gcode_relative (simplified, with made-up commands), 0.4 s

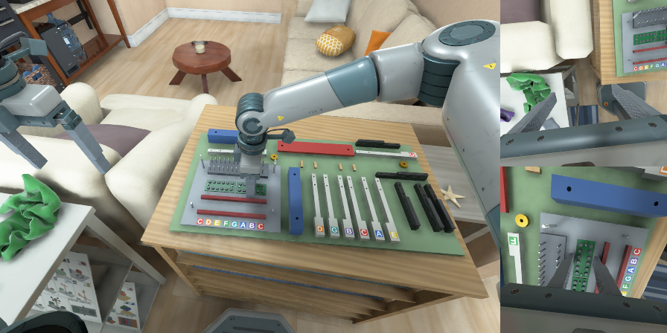R 512 40 33, -2 1 -100, -100 0 2, 45. L 395 400 236, 0 0 -100, 0 -100 0, 128. Base. Camera 131 10 587, 64 6 -77, 9 -100 0

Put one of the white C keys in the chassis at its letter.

T1 G91 G1 X-0.7 Y-6.1 Z29.4 A0.0 B-0.4 C2.0 S44.7
